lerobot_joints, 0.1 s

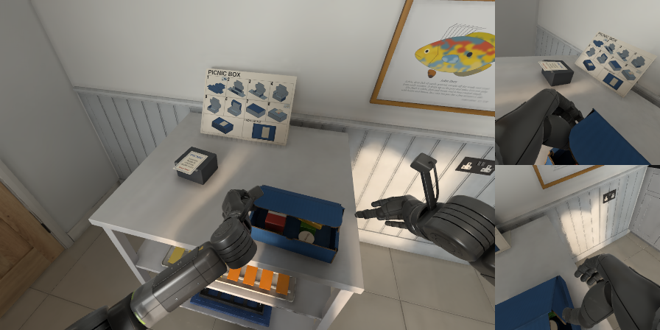R joints 26 57 -28 130 34 -81 119, 455 -249 1046, 41 56 -72, 59 -76 -25, 58, tips 15 11 125, 21 84 126, 4 83 126, -13 83 122, -28 87 110. L joints 24 15 -49 110 -23 -76 123, 514 30 985, 64 -53 -56, -64 -77 0, 0, tips 16 -38 124, 21 -54 125, 3 -50 125, -12 -46 121, -28 -49 109. Torso joints 390. Base. Head 6 41. Camera 74 6 1491, 76 7 -65, 10 -100 0
{"right_j1.pos": 25.7, "right_j2.pos": 57.2, "right_j3.pos": -28.3, "right_j4.pos": 129.5, "right_j5.pos": 34.2, "right_j6.pos": -80.6, "right_j7.pos": 119.3, "right_grip.pos": 60, "right_thumb_x.pos": 14.9, "right_thumb_y.pos": 11.0, "right_thumb_z.pos": 124.7, "right_index_x.pos": 21.0, "right_index_y.pos": 83.6, "right_index_z.pos": 125.7, "right_middle_x.pos": 3.7, "right_middle_y.pos": 83.4, "right_middle_z.pos": 125.7, "right_ring_x.pos": -12.8, "right_ring_y.pos": 83.0, "right_ring_z.pos": 122.2, "right_little_x.pos": -28.2, "right_little_y.pos": 87.1, "right_little_z.pos": 109.7, "left_j1.pos": 24.2, "left_j2.pos": 15.1, "left_j3.pos": -49.4, "left_j4.pos": 109.7, "left_j5.pos": -22.8, "left_j6.pos": -75.8, "left_j7.pos": 123.5, "left_grip.pos": 0, "left_thumb_x.pos": 15.6, "left_thumb_y.pos": -38.1, "left_thumb_z.pos": 124.2, "left_index_x.pos": 21.4, "left_index_y.pos": -53.9, "left_index_z.pos": 125.1, "left_middle_x.pos": 3.2, "left_middle_y.pos": -50.4, "left_middle_z.pos": 124.7, "left_ring_x.pos": -11.7, "left_ring_y.pos": -45.8, "left_ring_z.pos": 121.0, "left_little_x.pos": -27.9, "left_little_y.pos": -49.2, "left_little_z.pos": 109.4, "t1.pos": 389.8, "forward.pos": 0.0, "left.pos": 0.0, "turn_left.pos": 0.0, "pan.pos": 5.6, "tilt.pos": 40.5}

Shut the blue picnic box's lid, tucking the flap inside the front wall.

{"right_j1.pos": 38.7, "right_j2.pos": 50.3, "right_j3.pos": -31.1, "right_j4.pos": 113.9, "right_j5.pos": 50.7, "right_j6.pos": -80.8, "right_j7.pos": 102.1, "right_grip.pos": 92, "right_thumb_x.pos": 14.9, "right_thumb_y.pos": -7.1, "right_thumb_z.pos": 124.2, "right_index_x.pos": 21.0, "right_index_y.pos": 100.1, "right_index_z.pos": 125.7, "right_middle_x.pos": 3.7, "right_middle_y.pos": 100.4, "right_middle_z.pos": 125.7, "right_ring_x.pos": -12.7, "right_ring_y.pos": 100.6, "right_ring_z.pos": 121.2, "right_little_x.pos": -27.0, "right_little_y.pos": 97.5, "right_little_z.pos": 106.1, "left_j1.pos": 24.3, "left_j2.pos": 15.2, "left_j3.pos": -49.4, "left_j4.pos": 109.5, "left_j5.pos": -22.2, "left_j6.pos": -75.6, "left_j7.pos": 123.2, "left_grip.pos": 0, "left_thumb_x.pos": 13.5, "left_thumb_y.pos": -53.8, "left_thumb_z.pos": 118.2, "left_index_x.pos": 20.5, "left_index_y.pos": -45.9, "left_index_z.pos": 121.7, "left_middle_x.pos": 5.2, "left_middle_y.pos": -42.5, "left_middle_z.pos": 120.4, "left_ring_x.pos": -11.6, "left_ring_y.pos": -45.3, "left_ring_z.pos": 120.8, "left_little_x.pos": -27.7, "left_little_y.pos": -50.0, "left_little_z.pos": 109.4, "t1.pos": 389.7, "forward.pos": 0.0, "left.pos": -0.1, "turn_left.pos": 0.0, "pan.pos": 5.4, "tilt.pos": 40.5}
